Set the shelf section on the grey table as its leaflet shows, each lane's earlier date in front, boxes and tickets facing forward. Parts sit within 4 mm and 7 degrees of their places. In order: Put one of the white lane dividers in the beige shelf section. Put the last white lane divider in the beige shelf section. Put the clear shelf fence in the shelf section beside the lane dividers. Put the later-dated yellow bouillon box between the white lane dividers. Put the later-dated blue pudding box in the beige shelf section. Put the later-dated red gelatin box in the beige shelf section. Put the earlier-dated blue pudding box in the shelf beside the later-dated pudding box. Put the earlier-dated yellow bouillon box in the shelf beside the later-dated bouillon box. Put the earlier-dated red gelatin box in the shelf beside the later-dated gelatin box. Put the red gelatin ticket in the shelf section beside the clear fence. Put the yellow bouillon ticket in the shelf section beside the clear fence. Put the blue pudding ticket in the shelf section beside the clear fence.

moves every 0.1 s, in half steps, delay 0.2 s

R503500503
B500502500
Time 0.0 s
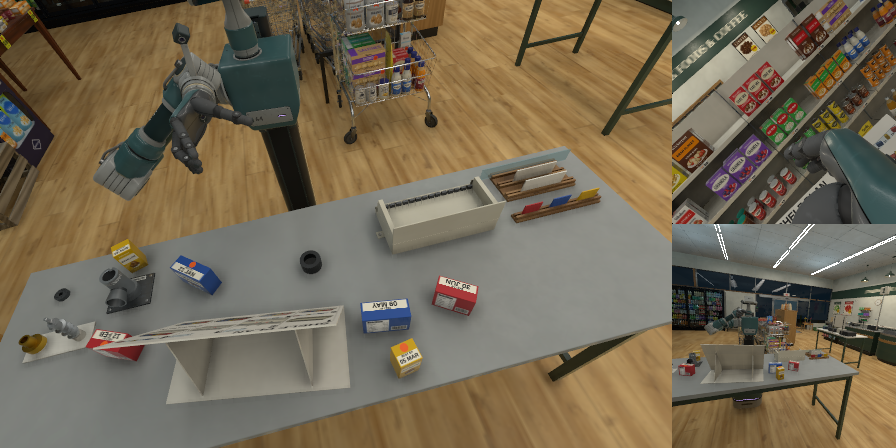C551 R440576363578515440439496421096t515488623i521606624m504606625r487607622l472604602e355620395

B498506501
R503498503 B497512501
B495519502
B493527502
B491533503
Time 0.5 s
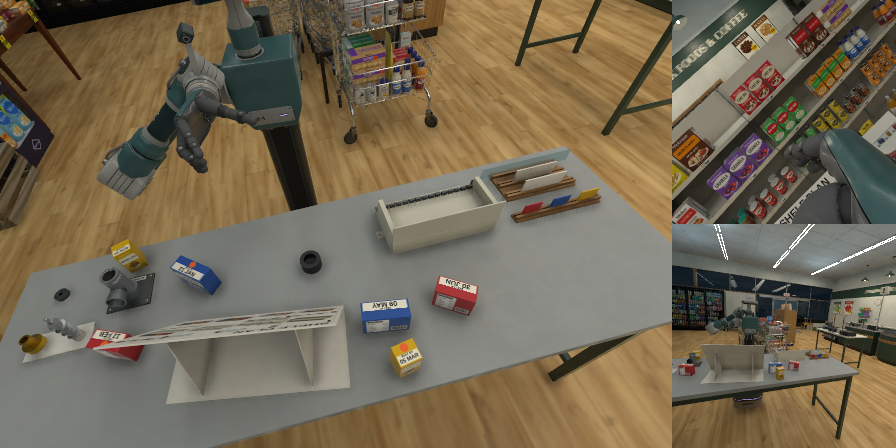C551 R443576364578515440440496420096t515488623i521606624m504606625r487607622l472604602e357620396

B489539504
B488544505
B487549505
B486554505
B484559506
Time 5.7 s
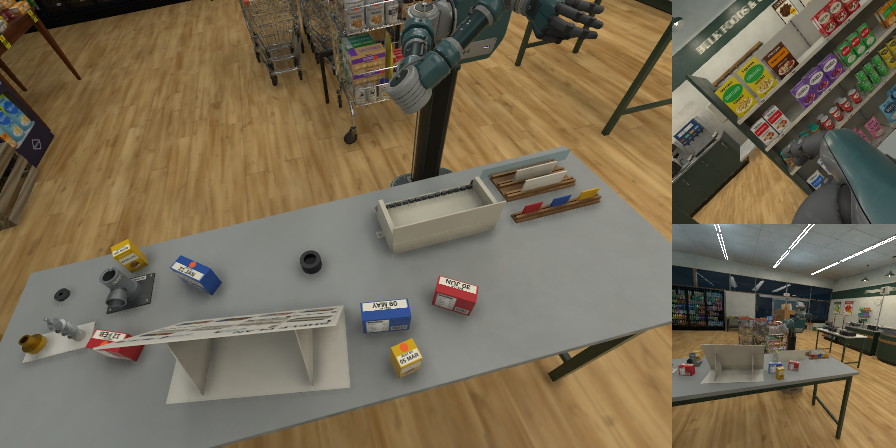C551 R625578436584519450450495414096t515488623i524605624m506606625r490540567l479539561e536619458

R595620486514478580500e554464490
R591636491516474593500e562456489
R580648494516472602500
R559650494514472605500
R537642491514470605500
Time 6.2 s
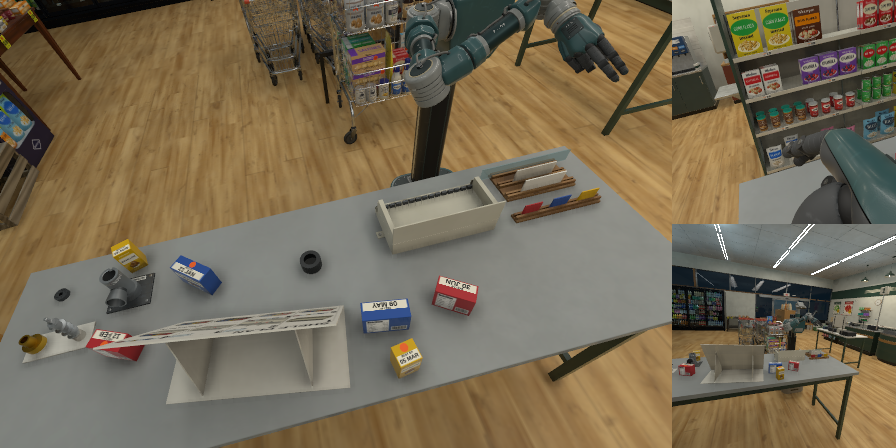C551 R645605433564569466471481406096t515488623i524605624m506606625r490540566l479539560e549613456

R511622487514472601500e573428509
R493600483514476593500e567420513
R478570476512482580500e562434516
R476552477512486567500e556464516
R476528477506490552500e546470515
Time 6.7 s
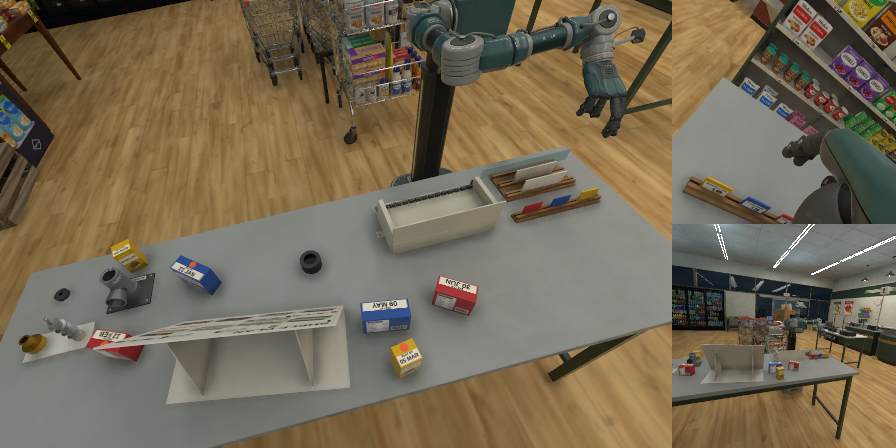C551 R650639429491598484511485402096t515488623i524605624m506606625r490540566l479539560e568600457

R480514485505494537500e534476513
R486506491503498522500e518486508
hold
hold
hold
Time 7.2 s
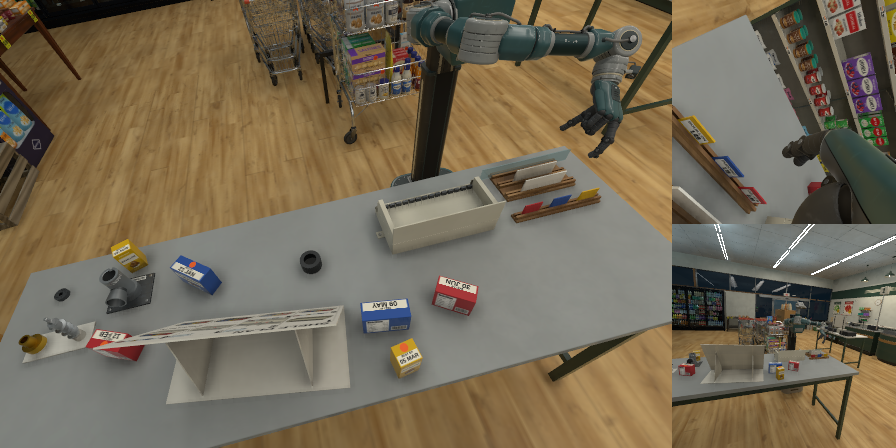C551 R643646425452587489522500402096t515488623i524605624m506606625r490540566l479539560e578592460

hold
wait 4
R501512504t500505501i500492501m500495500
R498530506t500510501i500486501m500489500
R493558508499498502500t500511501i500486501m500488500
R491576508t500513500i500489500m500488500
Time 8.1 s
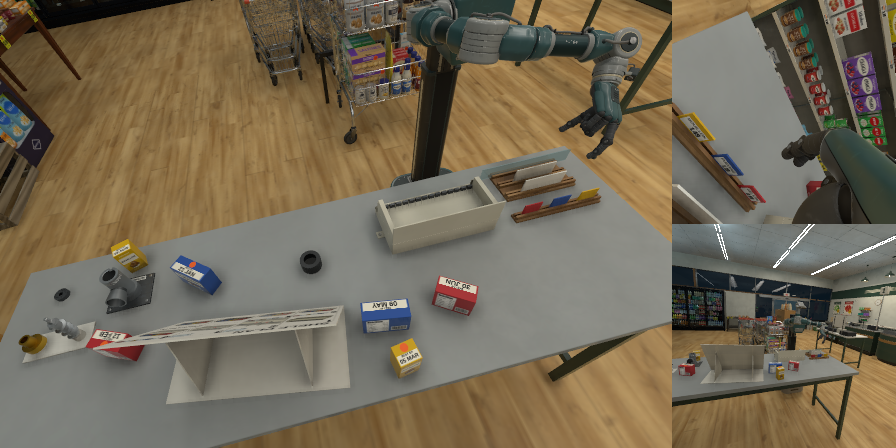C551 R643648425451587489522500402096t515490624i524601625m506604625r490540566l479539560e578593460

R491582508t500512500i500489500m500488500e502540494
R494572506t500513500i500489500m500488500
R496550505t500514500i500489500m500488500
R498532506t500512500i500488500m500488500
R499514502t500510500i500488500m500488500
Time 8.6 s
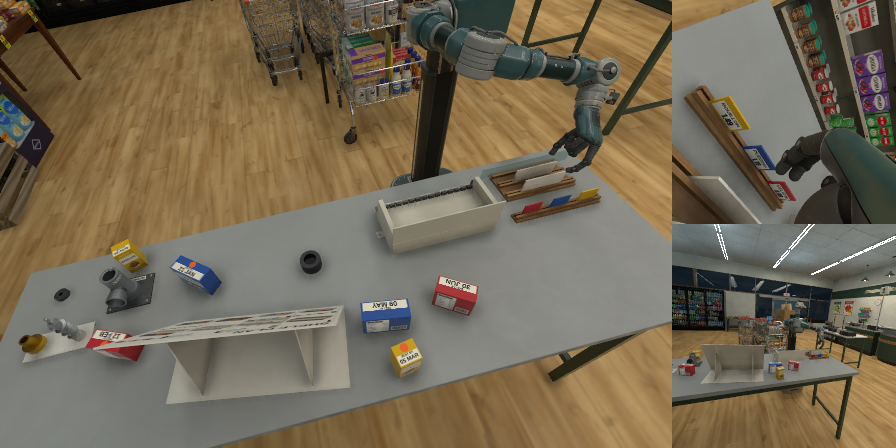C551 R641666426451586489522500403057t515510624i524581626m506584625r490540566l479539560e578601459

R501506503t500509500i500487500m500488500
R501500503t500509500i500494500m500488500
Rt500510500i500495500m500495500
Rt500503500m500495500
Rt500504500
